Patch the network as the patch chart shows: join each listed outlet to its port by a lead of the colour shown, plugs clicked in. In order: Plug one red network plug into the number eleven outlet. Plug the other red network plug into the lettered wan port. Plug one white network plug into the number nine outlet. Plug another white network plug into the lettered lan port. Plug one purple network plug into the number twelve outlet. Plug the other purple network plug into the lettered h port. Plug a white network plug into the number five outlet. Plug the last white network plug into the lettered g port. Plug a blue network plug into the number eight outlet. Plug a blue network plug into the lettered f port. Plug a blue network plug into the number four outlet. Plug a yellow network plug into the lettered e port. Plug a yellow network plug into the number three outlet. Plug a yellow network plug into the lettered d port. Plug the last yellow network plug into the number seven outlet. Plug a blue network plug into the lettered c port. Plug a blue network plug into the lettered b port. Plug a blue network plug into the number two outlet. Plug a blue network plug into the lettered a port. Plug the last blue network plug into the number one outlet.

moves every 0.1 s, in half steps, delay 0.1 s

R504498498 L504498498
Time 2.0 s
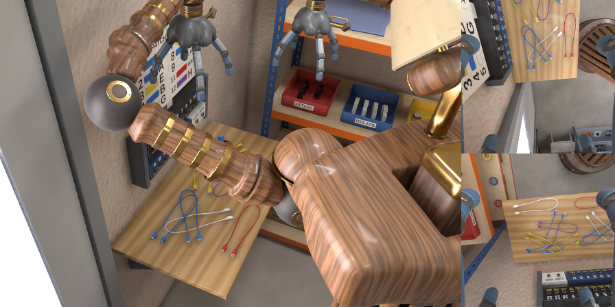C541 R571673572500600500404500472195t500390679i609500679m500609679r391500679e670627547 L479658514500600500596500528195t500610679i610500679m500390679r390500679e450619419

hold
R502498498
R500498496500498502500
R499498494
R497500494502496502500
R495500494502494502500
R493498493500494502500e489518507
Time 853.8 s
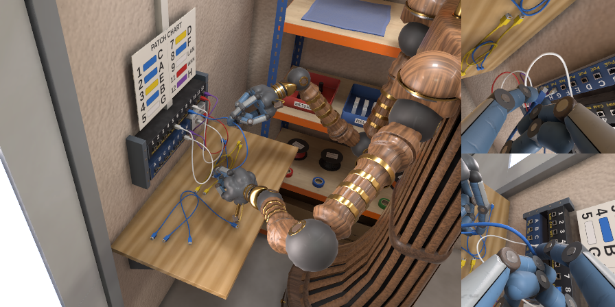C541 R511720543418537456445468577000t500518652i508500677m500476611r490500678e647764571 L502766522444534575429526435000t500479646i513500681m500524605r487500681e553680386

Rt500504497 L497488494499506514500
Rt500505494 L500494498501504508500
Rt500505493
hold
hold
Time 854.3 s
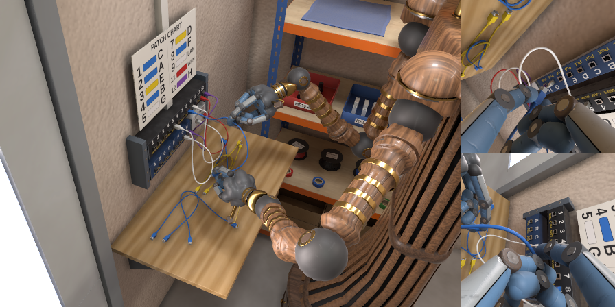C541 R511720543418537456445468577000t500518650i508500677m500476611r490500678e647764571 L501764520444529578424519438000t500479646i513500681m500525604r487500681e558683383

hold
Ri508500501r492500501
hold
Rt500504497i508500501r492500501
Ri508500501r492500501
Rt500504498i507500501r495500500
Rt500503498
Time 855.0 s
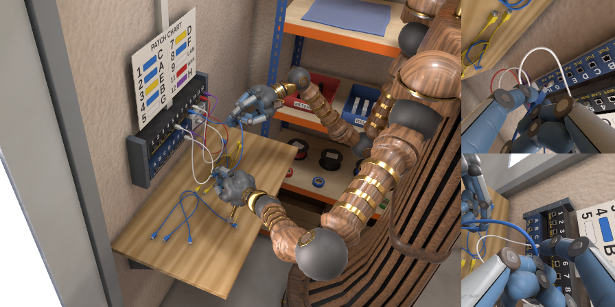C541 R511720543418537456445468577000t500518652i517500678m500476611r481500679e647764571 L501764520444529578424520438000t500479646i513500681m500524605r487500681e558683383

Rt500503498
hold
Rt500505494
Rt500505493
hold
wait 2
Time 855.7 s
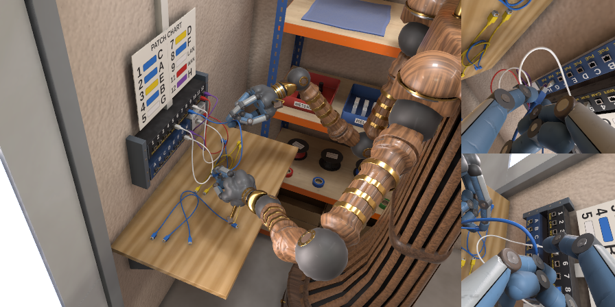C541 R511720543418537456445468577000t500518651i522500679m500476611r478500679e647764571 L501764520444529578424520438000t500479646i513500681m500524605r487500681e558683383

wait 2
R504498500t500504497
hold
Rt500504498
Rt500503498
Rt500503498
R506498503
R510496505t500505494
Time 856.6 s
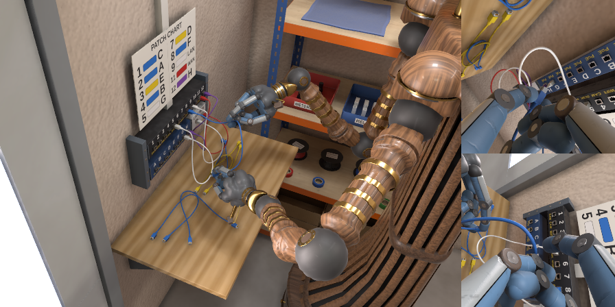C541 R511720543418537456445468577000t500517654i522500679m500476611r478500679e647764571 L501764520444529578424520438000t500479647i513500681m500525604r487500681e558683383

R517494509t500505493
R525494514
R534492517
R540490521
R538490521
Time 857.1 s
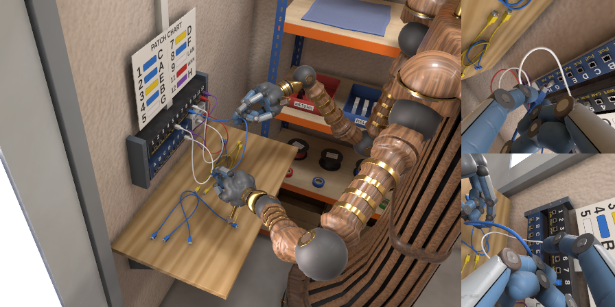C541 R517718546418537456445468577000t500518651i522500679m500476611r478500679e650764575 L501764520444529578424520438000t500479646i513500681m500524605r487500681e558683383

R534492519
R527494514t500504497
R521496510
R513496507t500504498
Rt500503498
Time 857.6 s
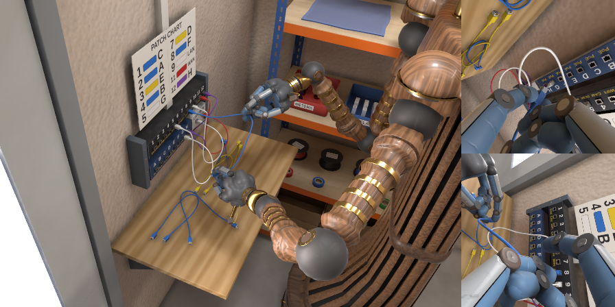C541 R524717550418536456445468577000t500518652i522500679m500476611r478500679e655765581 L501764520444529578424520438000t500479647i513499681m500525604r487500681e558683383

Rt500503498
hold
Rt500505494
Rt500486513i508500500r492500500
Rt500489506
Rt500488506i518500506r482500506
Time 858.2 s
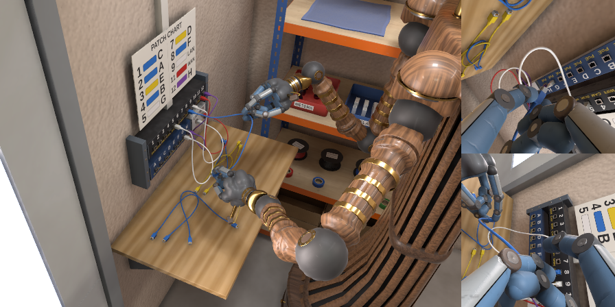C541 R524717550418537456445468577000t500517653i522500679m500476611r478500679e655765581 L501764520444529578424520438000t500479646i513499681m500524605r487500681e558683383

Rt500486507i518500506r482500506
Rt500470521i518500505r482500505
Rt500469520i518500504r482500504
Rt500467517i519500503r481500503
Rt500466510i519500502r481500502
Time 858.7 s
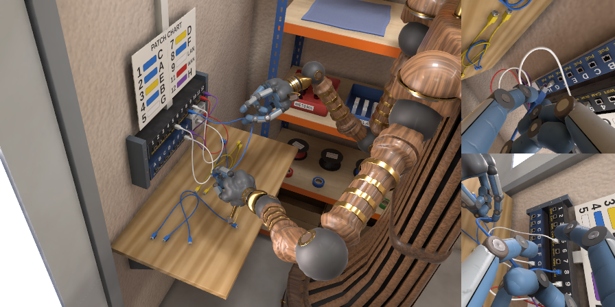C541 R524717550418537456445468577000t500480679i547500685m500474614r452500686e655765581 L501764520444529578424520438000t500479646i513499681m500524605r487500681e558683383

Rt500471506i519500501r481500501
Rt500470503i519500500r481500500
Rt500470500i519500499r481500499
Rt500470498i519500498r481500498
Rt500471495i518500497r482500497
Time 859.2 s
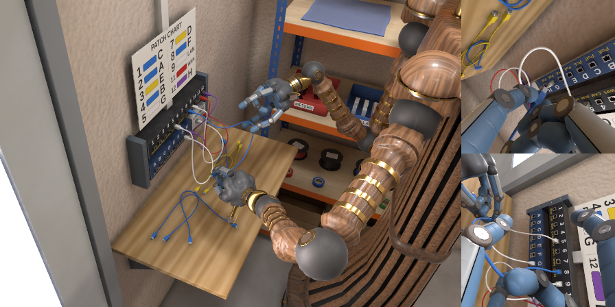C541 R524717550418537456445468577022t500432690i576500688m500474614r423500688e655765581 L501764520444529578424520438000t500479646i513500681m500524605r487500681e558683383

Rt500474494i517500496r485500496
Rt500476493i514500496r487500496
Rt500480492i514500496r488501496
Ri513500495r487501495
Rr488500495
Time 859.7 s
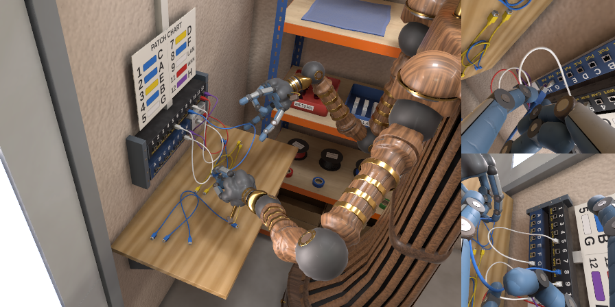C541 R524717550418537456445468577064t500391681i601500683m500474614r400500683e655765581 L501764520444529578424520438000t500479646i513500681m500524605r487500681e558683383

Rr488500495
Rr488500494
Rr489500494
Rt500502501r490500494
Rt500504501
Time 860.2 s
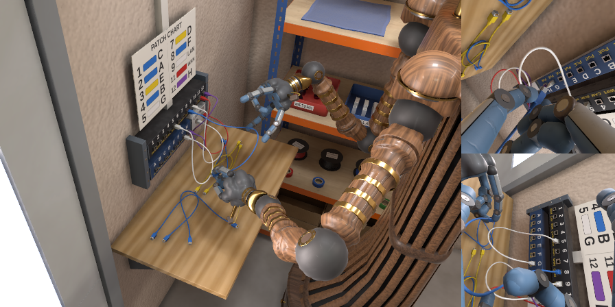C541 R524717550418537456445468577069t500385678i610500679m500474614r382500675e655765581 L501764520444529578424520438000t500479646i513500681m500524605r487500681e558683383

Rt500505501
hold
hold
hold
hold
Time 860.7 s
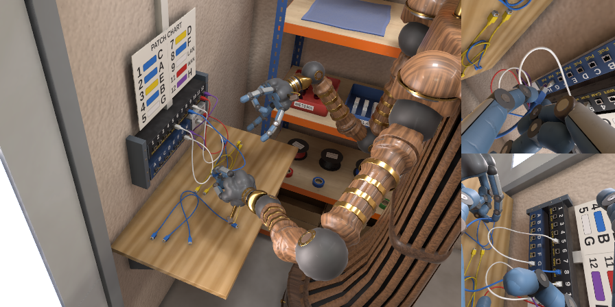C541 R524717550418537456445468577064t500390679i610500679m500474614r375500671e655765581 L501764520444529578424520438000t500479646i513500681m500524605r487500681e558683383

hold
hold
hold
hold
hold
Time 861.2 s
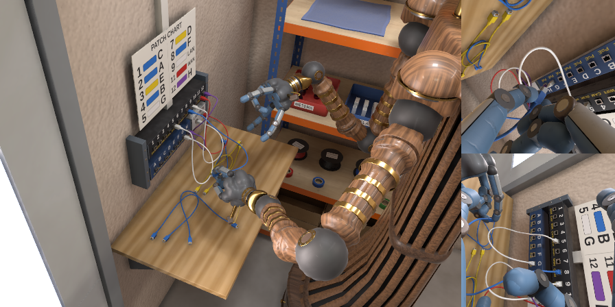C541 R524717550418537456445468577064t500390679i610500679m500474614r375500671e655765581 L501764520444529578424520438000t500479646i513500681m500524605r487500681e558683383

hold
hold
hold
hold
hold
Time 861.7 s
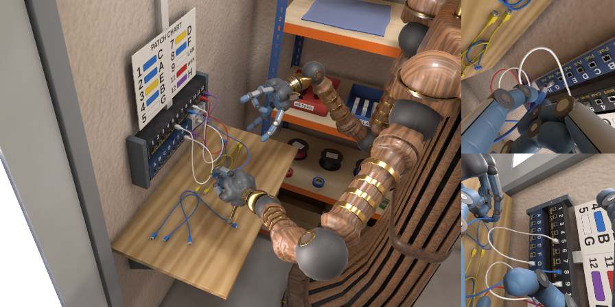C541 R524717550418537456445468577064t500390679i610500679m500474614r375500671e655765581 L501764520444529578424520438000t500479646i513500681m500524605r487500681e558683383

hold
hold
hold
hold
hold
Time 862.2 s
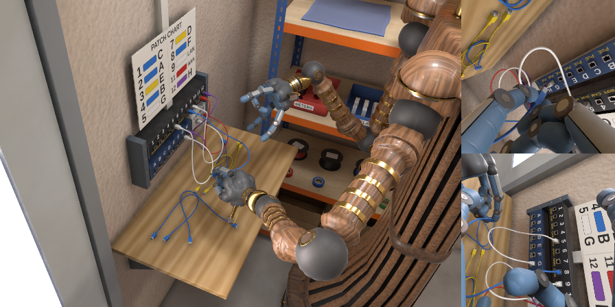C541 R524717550418537456445468577064t500390679i610500679m500474614r375500671e655765581 L501764520444529578424520438000t500479646i513500681m500524605r487500681e558683383

hold
Rt500492496i508500496m500502510
Rm500505514
Rt500494497m500506514
Rm500507514
Rm500508514
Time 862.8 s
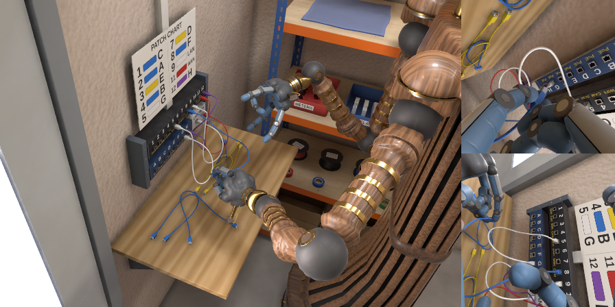C541 R524717550418537456445468577075t500383675i617500675m500478625r375500671e655765581 L501764520444529578424520438000t500479646i513500681m500524605r487500681e558683383

Rm500508514
Rm500509513
Rm500510513
Rm500511512
Rm500511512
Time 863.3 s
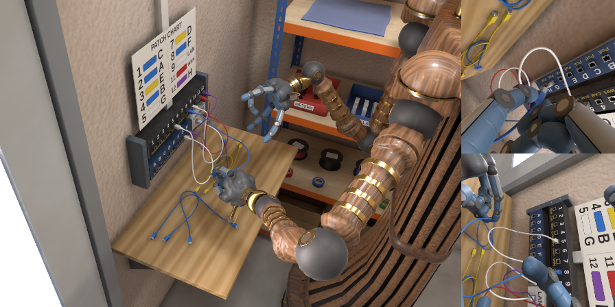C541 R524717550418537456445468577087t500383675i618500675m500490646r375500671e655765581 L501764520444529578424520438000t500479646i513500681m500524604r487500681e558683383

Rm500512512
Rm500513511
Rt500496499m500513510 L502496502
Rt500495499m500514510 L501494510500502504500
Rt500495498m500515509 L500492518503504510500
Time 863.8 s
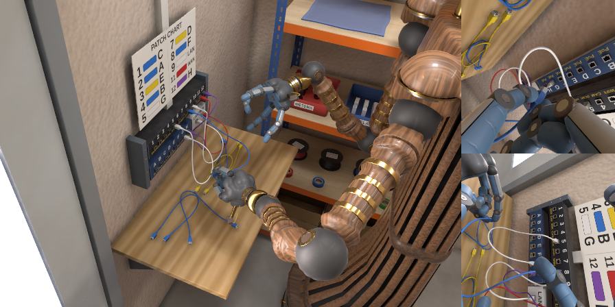C541 R524717550418537456445468577106t500382675i618500675m500508663r375500671e655765581 L501764520444529578424520438000t500479646i513500681m500524605r487500681e558683383

Rt500497499m500515508 L497488530507504515500
Rm500516508 L494486541510504521500
Rm500516507 L486484549512506525500
Rm500517506 L479484556512506525500
Rm500517505 L471488555510504519500
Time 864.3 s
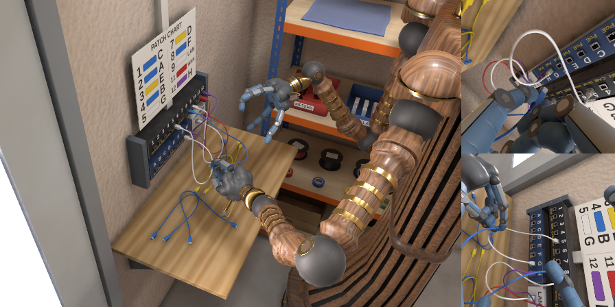C541 R524717550418537456445468577135t500376673i618500675m500530676r375500671e655765581 L499760530444514582419511443000t500479646i513500681m500524604r487500681e560696386

Rm500517505 L464492549505504516500
Rm500518504 L460496546503502512500
Rm500518503 L458500542503502508500
Rt500501500m500518502 L457498538501500506500e462506546
Rt500502501m500519501 L459498536500500504500e466502541
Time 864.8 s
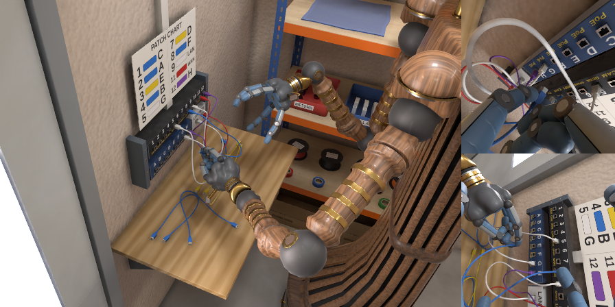C541 R524717550418537456445468577157t500376673i618500675m500554683r375500671e655765581 L489759542446503584416503446000t500479646i513500681m500524605r487500681e552704399

Rt500504501m500519500 L463498531
Rt500505501m500519499 L466498527
Rm500519498 L470498525
Rm500519497 L478498520
Rm500519496 L485498513
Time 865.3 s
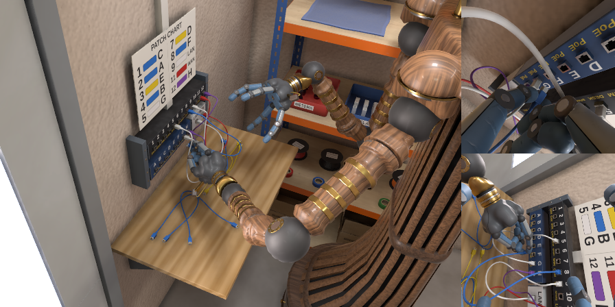C541 R524717550418537456445468577183t500382675i618500675m500585684r375500671e656765581 L477759552447501584416501447000t500479646i513500681m500524604r487500681e545705408

Rm500518495 L491498511
Rm500518494
Rm500518493
Rm500517493
Rm500513494
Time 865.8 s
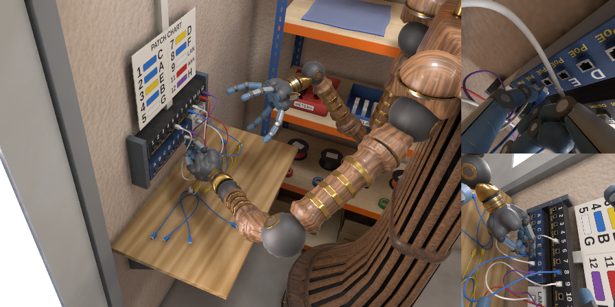C541 R524717550418537456445468577195t500382675i618500675m500609678r375500671e656765581 L474759554446501584416501446000t500479646i513500681m500524605r487500681e543705411

hold
hold
R501494506504502502500
R495488510508504505500
R487480517515506507500
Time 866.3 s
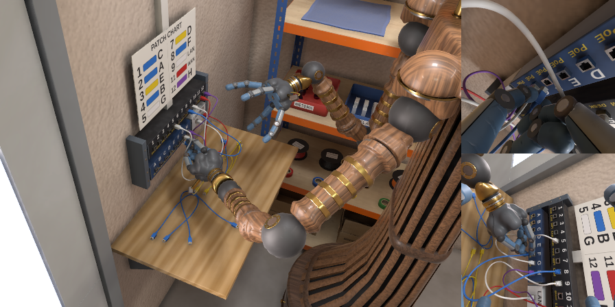C541 R524716551417537457445467577195t500382675i618500675m500625671r375500671e655765580 L474759554446501584416501446000t500479646i513500681m500524604r487500681e543705410

R482474522521506508500
R476468528525508512500
R471464533529510513500
R471462537531510513500
R475460538531510511500
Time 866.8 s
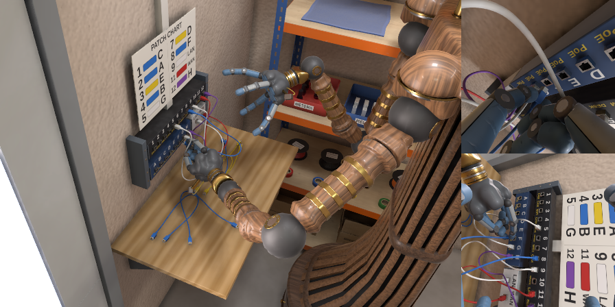C541 R517709557412536470454446571195t500382675i618500675m500625671r375500671e646764572 L474759554446501584416501446000t500479646i513500681m500524605r487500681e543705410

R477460540533512509500
R482460542533512507500e450480452
R486460543532514503500e448478454
R488458545532514501500e448476460
R490460549532514499500e449474466
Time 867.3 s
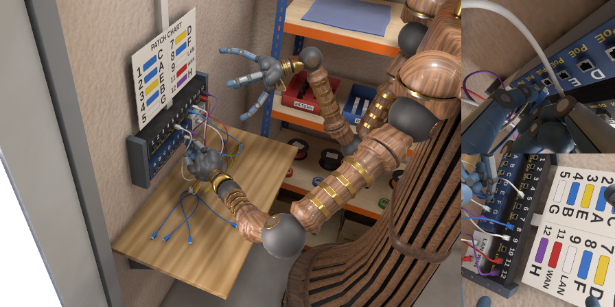C541 R510698569407536491465423554195t500382675i618500675m500625671r375500671e633759560 L474759554446501584416501446000t500479646i513500681m500524604r487500681e543705410

R494462551532514497500e449474470 L502498502
R500462550532512495500e450474474
R506462550531512491500
R512464549529512489500
R517468551529512485500
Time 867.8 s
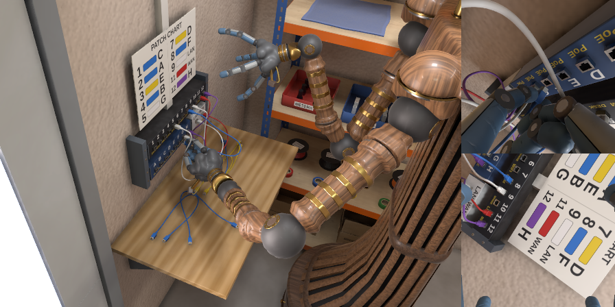C541 R509688584409539513467411531195t500382675i618500675m500625671r375500671e619752553 L474759554446501584416501446000t500479646i513500681m500524605r487500681e543705411

R523470550528512481500
R526474548526510480500
R532478543522508478500
R536480541520508474500
R533482535518506476500e453462490
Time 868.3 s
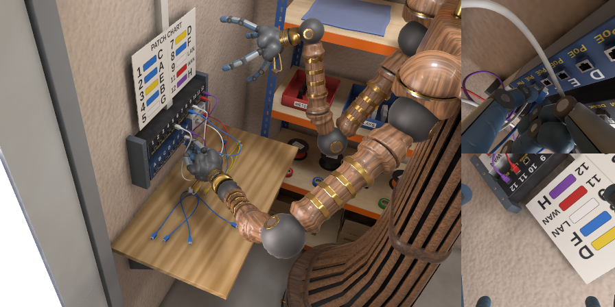C541 R515681597419548532453413511195t500382675i618500675m500625671r375500671e605743550 L474759554446501584416501446000t500479646i513500681m500524604r487500681e543705410

R531486529514504479500e464466481
R524490520511504483500e476472480
R517494513505504490500e486480483
R511498507502502496500e493492489
hold
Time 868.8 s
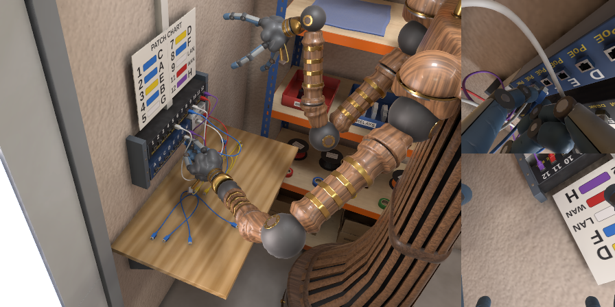C541 R522678604429557542438422503195t500382675i618500675m500625671r375500671e597735546 L474759554446501584416501446000t500479646i513500681m500524605r487500681e543705410

hold
hold
R508498503502500496500e495492492
R516498505503498490500e489482485
R529496505503498484500e480470476
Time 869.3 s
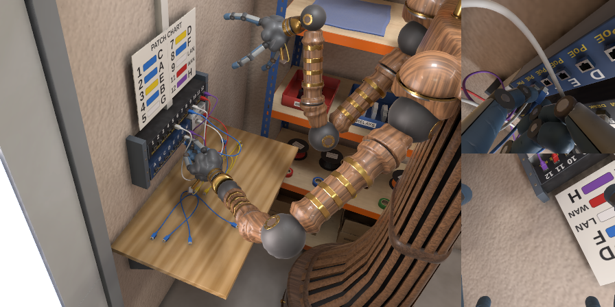C541 R523678605430558542437423502195t500382675i618500675m500625671r375500671e596734545 L474759554446501584416501446000t500479646i513500681m500524604r487500681e543705410

R537496511504498478500e473458466
R545496512504496472500e470444456
R551494512503494468500e470426436
R555494509503492466500e475414422
R556496503501490466500e479410424
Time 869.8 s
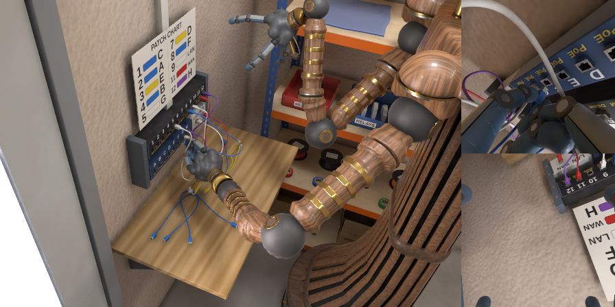C541 R532678607441569542423436497195t500382675i618500675m500625671r375500671e589720534 L474759554446501584416501446000t500479646i513500681m500524605r487500681e543705410

R558494499499488468500e482408433
R560494495495486468500e485408439
R560494493493486468500e489406443
R559494491493486468500e495404446
R559492489491482471500e501398444
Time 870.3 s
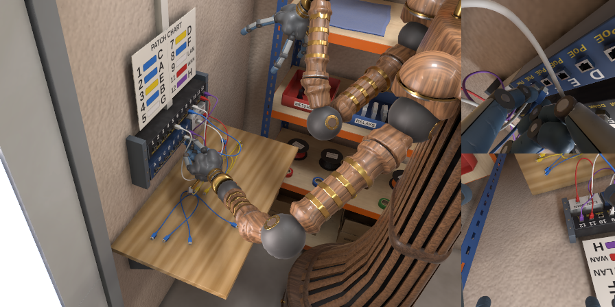C541 R549678606461586533408464485195t500382675i618500675m500625671r375500671e584695515 L474759554446501584416501446000t500479646i513500681m500524604r487500681e543705410

R559490487490480473500e505392447
R559488483490480473500e514386451
R557488481488480475500e522380452
R557486481486480477500e527372459
R557486481486478477500e535368465
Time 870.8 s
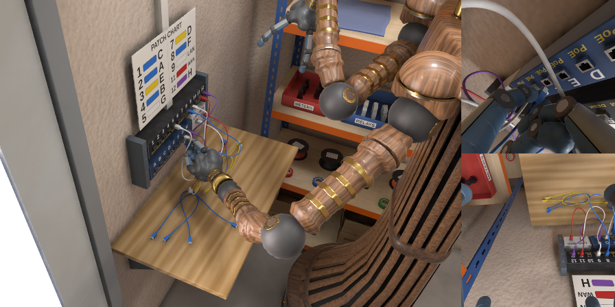C541 R563676601477595519406484471195t500382675i618500675m500625671r375500671e587664501 L474759554446501584416501446000t500479646i513500681m500524605r487500681e543705410

R554484479486476477500e544364472
R554480479484476479500e543370484
R554478479482476481500e530398497
R552478479482476483500e505446512
R550476479480476484500e487476517
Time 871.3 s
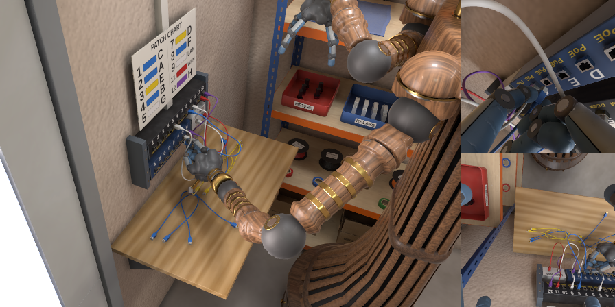C541 R580672593496600499414496449195t500382675i618500675m500625671r375500671e597628495 L474759554446501584416501446000t500479646i513500681m500524604r487500681e543705411

R548474480480476484500e482488520
R545478482483478487500e480498520
R539482485485482489500e489490515
R529486489487488491500e491490511
R522490494492492495500e489502509
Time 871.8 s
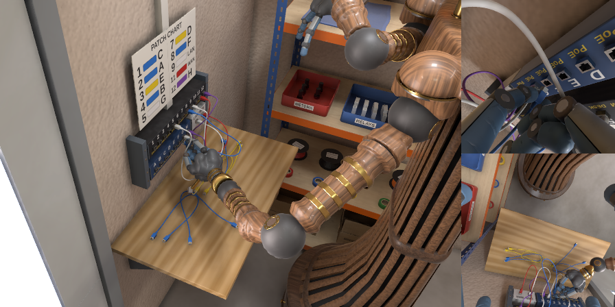C541 R592666587510598483427496432195t500382675i618500675m500625671r375500671e595623499 L473759554446501584416501446000t500479646i513500681m500524605r487500681e543705411

R512494499496496496500e490506505
Re494506503
hold
hold
hold
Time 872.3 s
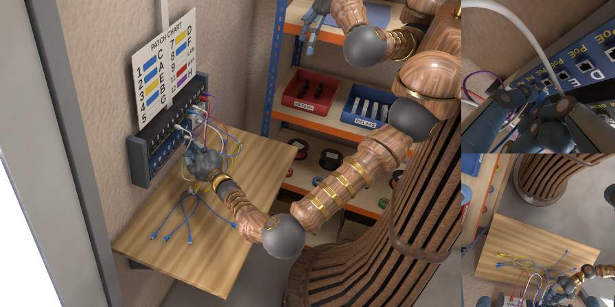C541 R594664586514597480429495430195t500382675i618500675m500625671r375500671e593623500 L474759554446501584416501446000t500479646i513500681m500524604r487500681e543705410

hold
L498498502498502502500
L494498503498504504500
L494498503500504504500
L496498504500504502500
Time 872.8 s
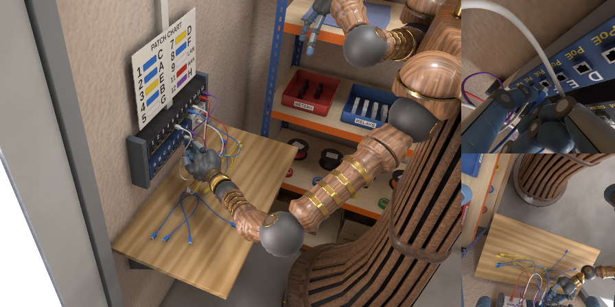C541 R594664586514597480429495430195t500382675i618500675m500625671r375500671e593623500 L472759554448500585415499448000t500479646i513500681m500524605r487500681e542704411

hold
hold
hold
hold
hold
L500498502497500492500
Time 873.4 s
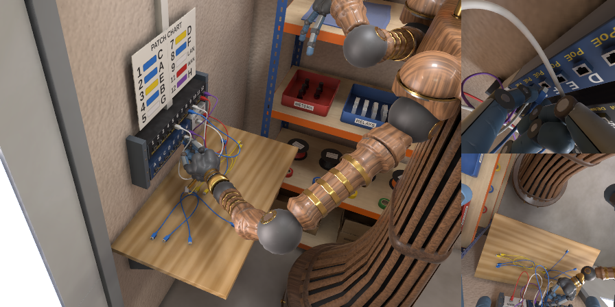C541 R594664586514597480429495430195t500382675i618500675m500625671r375500671e593623500 L472759554449500586414499449000t500479646i513500681m500524604r487500681e541703412

L498496502497502484500
L498494500497502484500
L500494502497502486500
hold
L500496502500500498500
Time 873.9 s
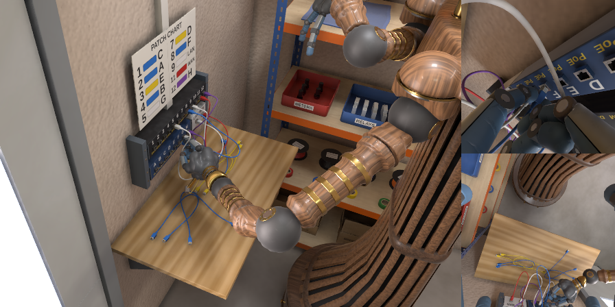C541 R594664586514597480429495430195t500382675i618500675m500625671r375500671e593623500 L471759554450507586414507450000t500479646i513499681m500524605r487500681e540699411

L500496502
hold
L502496504500500502500
L502496504500500504500
L503498506501500508500
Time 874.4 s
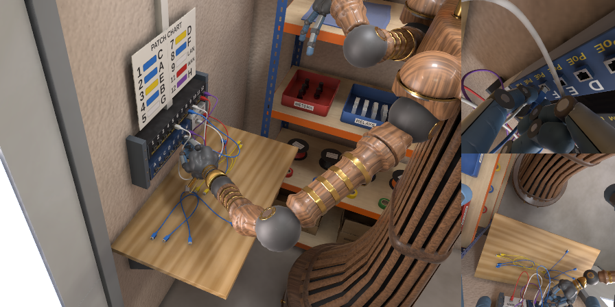C541 R594664586514597480429495430195t500382675i618500675m500625671r375500671e593623500 L471758554450508586414508450000t500479646i513499681m500524604r487500681e539698411

L505500506501500508500
hold
L504498504500500502500
hold
L502498504
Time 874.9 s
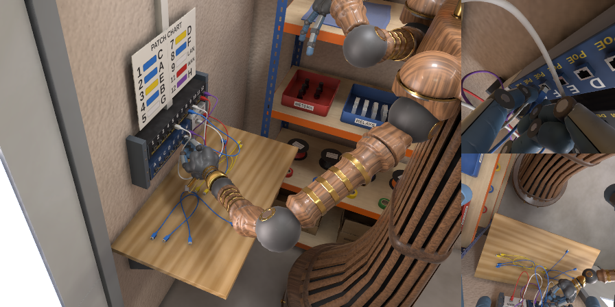C541 R594664586514597480429495430195t500382675i618500675m500625671r375500671e593623500 L471758555450505586414505450000t500479646i513499681m500524605r487500681e540700412

hold
hold
L502498502
L502500502500502500500
L502500502500504500500
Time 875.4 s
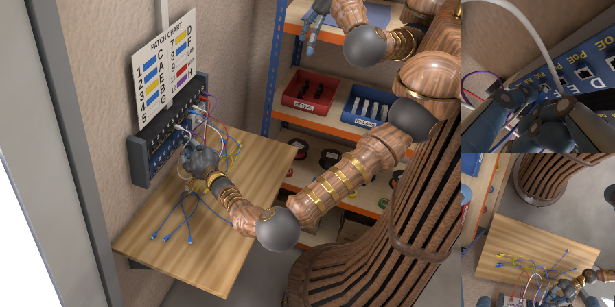C541 R594664586514597480429495430195t500382675i618500675m500625671r375500671e593623501 L471759555450505587414505450000t500479646i513499681m500525604r487500681e540700412

L502498502500506500500
L500498500500510502500
L498498500500512504500
L500498502500508502500
hold
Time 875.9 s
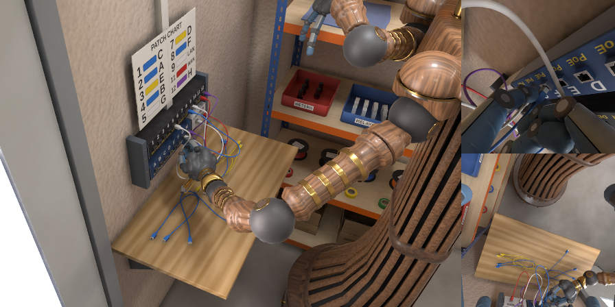C541 R594664586514597480429495430195t500382675i618500675m500625671r375500671e593623501 L471759554457504590410503457000t500479646i513499681m500524605r487500681e536695414

hold
hold
L500500500500508504500
L498500500501516506500
L494500499503520506500
L494502499503522506500
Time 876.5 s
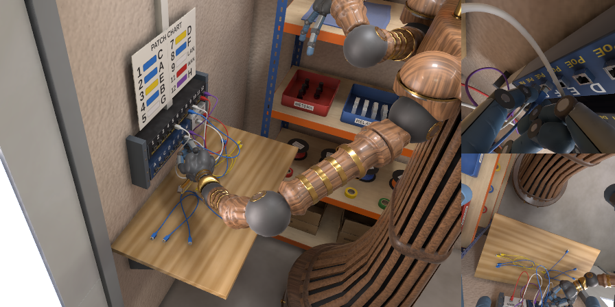C541 R594664586514597480429495430195t500382675i618500675m500625671r375500671e593623501 L471759554462503593407502462000t500479647i513499681m500525604r487500681e532690417

L494500499503520506500e475478538
L496498500501516506500t500495493i495501496r505501496
L496498500500510504500i494503496r505502496e493500517
L496498502500506500500t500495493i493504495r506503496e499510510
Li488505493r511503494e501512506
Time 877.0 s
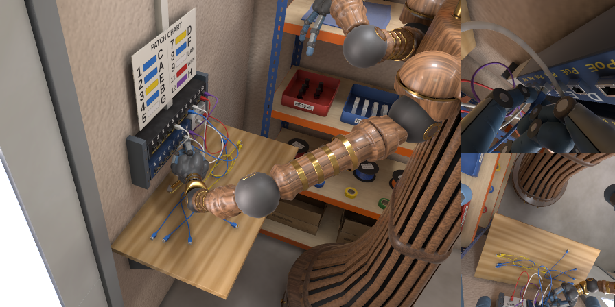C541 R594664586514597480429495430195t500382675i618500675m500625671r375500671e593623500 L469759554478500597403497478000t500479645i514499681m500524605r487499680e526685425

Lt500495494i484505491r516504491
Lt500495495i484505491
hold
hold
hold
